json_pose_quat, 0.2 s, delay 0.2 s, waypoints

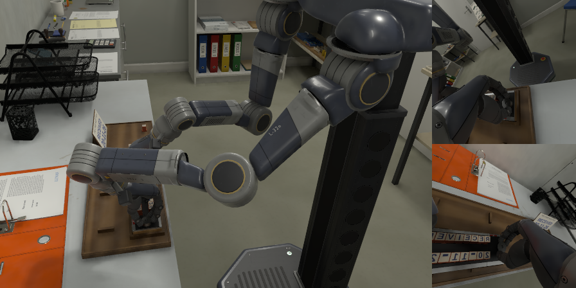R 491 -81 796, 0 2 -100, 89 -45 -1, 16, tips 15 31 124, 25 62 125, 6 62 125, -10 43 56, -22 42 51. L 489 100 798, 0 0 -100, 88 47 0, 16, tips 15 -31 124, 24 -63 125, 6 -63 125, -10 -43 56, -22 -42 50. Base. Camera 481 807 1461, -19 -82 -54, -98 20 4
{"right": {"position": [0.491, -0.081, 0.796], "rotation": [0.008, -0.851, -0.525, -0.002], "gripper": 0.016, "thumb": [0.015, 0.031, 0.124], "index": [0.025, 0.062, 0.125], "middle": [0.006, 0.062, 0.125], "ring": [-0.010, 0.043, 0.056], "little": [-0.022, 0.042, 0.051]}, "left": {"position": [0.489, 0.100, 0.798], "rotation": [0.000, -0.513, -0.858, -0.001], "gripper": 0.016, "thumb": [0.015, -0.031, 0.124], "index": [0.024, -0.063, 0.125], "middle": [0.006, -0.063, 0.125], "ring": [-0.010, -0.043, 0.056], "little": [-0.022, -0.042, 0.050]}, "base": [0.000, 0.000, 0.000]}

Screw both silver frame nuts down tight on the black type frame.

{"right": {"position": [0.492, -0.079, 0.798], "rotation": [0.002, -0.951, -0.309, 0.000], "gripper": 0.001, "thumb": [0.019, 0.055, 0.115], "index": [0.022, 0.051, 0.121], "middle": [0.006, 0.052, 0.121], "ring": [-0.010, 0.043, 0.055], "little": [-0.021, 0.041, 0.052]}, "left": {"position": [0.486, 0.099, 0.798], "rotation": [0.000, -0.699, -0.715, 0.000], "gripper": 0.001, "thumb": [0.017, -0.055, 0.116], "index": [0.022, -0.052, 0.121], "middle": [0.006, -0.052, 0.120], "ring": [-0.011, -0.043, 0.056], "little": [-0.021, -0.042, 0.050]}}
